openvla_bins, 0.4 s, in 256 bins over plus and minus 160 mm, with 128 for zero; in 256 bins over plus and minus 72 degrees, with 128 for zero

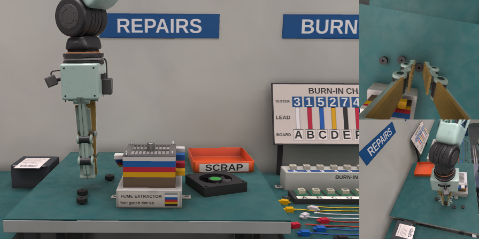R -210 110 1031, 1 99 16, -2 -16 99, 21. Base. Camera 334, 0 -99 -17

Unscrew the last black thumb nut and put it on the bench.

127 144 130 128 129 128 28 128 128 128
